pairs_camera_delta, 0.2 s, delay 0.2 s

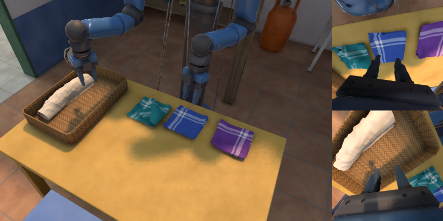R -324 -128 1042, -4 69 72, 85 -36 39, 41. L 99 -51 1005, -12 81 57, 68 48 -55, 41. Base. Camera 810, 2 -69 -72

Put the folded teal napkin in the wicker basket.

R: position x=+49 y=+21 z=-16 rotation rx=+0.5 ry=-11.9 rz=-13.3 | L: position x=-17 y=-1 z=+10 rotation rx=+0.3 ry=-2.5 rz=-1.3 grip=-3 | base forward=+0 left=+0 turn_left=+0.0
